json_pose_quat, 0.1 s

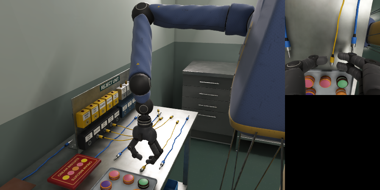R 508 97 38, 0 2 -100, -100 4 0, 25, tips 0 -25 159, 15 23 160, -15 22 160. Base. Camera 150 938 689, 37 -86 -35, -92 -39 -2
{"arm": {"position": [0.508, 0.097, 0.038], "rotation": [0.007, -0.691, 0.722, 0.010], "gripper": 0.025, "thumb": [0.000, -0.025, 0.159], "index": [0.015, 0.023, 0.160], "middle": [-0.015, 0.022, 0.160]}, "base": [0.000, 0.000, 0.000]}

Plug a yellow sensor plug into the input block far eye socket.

{"arm": {"position": [0.507, 0.108, 0.019], "rotation": [0.008, -0.673, 0.740, 0.010], "index": [0.015, 0.023, 0.161], "middle": [-0.015, 0.023, 0.160]}}
